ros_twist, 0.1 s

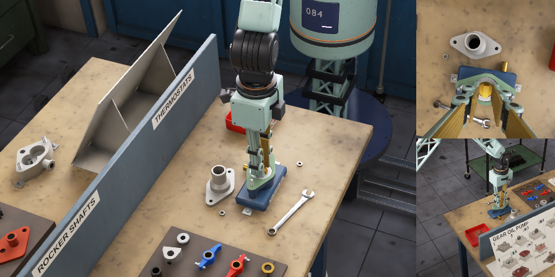R 876 113 90, 0 0 -100, -100 -1 0, 25. Camera 1946 618 1296, -63 -38 -68, -44 89 -9

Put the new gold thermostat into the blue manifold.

twist: {linear: {x: 0.000, y: 0.000, z: 0.000}, angular: {x: 0.00, y: 0.00, z: 0.00}}
gripper: {position: 0.030}
